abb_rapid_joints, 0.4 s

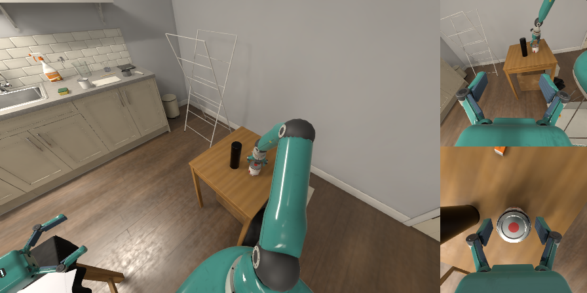R joints 53 33 99 129 -18 52, 363 -636 806, 15 -30 -94, -89 -46 0, 81. L joints 17 25 109 62 76 28, 476 123 1089, 13 -98 -17, -96 -8 -28, 96. Torso joints 541. Camera 118 -59 1521, 50 -51 -70, -72 -70 0
T_ROB_R: MoveAbsJ [53.4,33.1,99.3,129.2,-17.8,52.4], vmax, fine, tool0;
T_ROB_R: g_MoveTo 81.3;
T_ROB_L: MoveAbsJ [17.4,25.0,108.9,62.4,76.0,28.0], vmax, fine, tool0;
T_ROB_L: g_MoveTo 96.0;
Set_torso [541.4];

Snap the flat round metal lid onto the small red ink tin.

T_ROB_R: MoveAbsJ [53.0,31.0,100.2,131.9,-18.8,49.9], vmax, fine, tool0;
